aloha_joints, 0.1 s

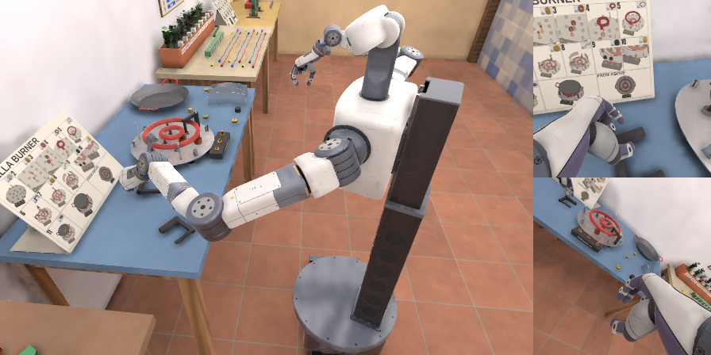R joints 97 99 -78 121 97 -69 3, 420 -410 219, 0 0 -100, 94 34 0, 34, tips 15 22 124, 24 71 125, 6 71 125, -10 40 66, -22 40 60. L joints 64 42 -66 71 47 -46 79, 760 277 43, 29 -45 -84, -84 -54 0, 23, tips 15 -21 124, 15 -73 125, 6 -44 74, -10 -40 66, -21 -39 60. Torso joints 621. Base. Camera -90 903 819, 36 -69 -63, -89 -46 -1
[1.116, 0.731, -1.155, 1.239, 0.822, -0.808, 1.374, 0.24, 0.015, -0.021, 0.124, 0.015, -0.073, 0.125, 0.006, -0.044, 0.074, -0.010, -0.040, 0.066, -0.021, -0.039, 0.060, 1.686, 1.723, -1.365, 2.111, 1.688, -1.205, 0.058, 0.36, 0.015, 0.022, 0.124, 0.024, 0.071, 0.125, 0.006, 0.071, 0.125, -0.010, 0.040, 0.066, -0.022, 0.040, 0.060, 0.621, 0.000, 0.000, 0.000]

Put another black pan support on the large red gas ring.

[1.085, 0.718, -1.155, 1.214, 0.801, -0.771, 1.379, 0.24, 0.015, -0.020, 0.124, 0.015, -0.073, 0.125, 0.006, -0.044, 0.075, -0.010, -0.041, 0.066, -0.021, -0.039, 0.060, 1.686, 1.723, -1.365, 2.111, 1.688, -1.206, 0.058, 0.36, 0.015, 0.022, 0.124, 0.024, 0.072, 0.125, 0.006, 0.072, 0.125, -0.010, 0.040, 0.066, -0.022, 0.040, 0.059, 0.621, 0.000, 0.000, 0.000]
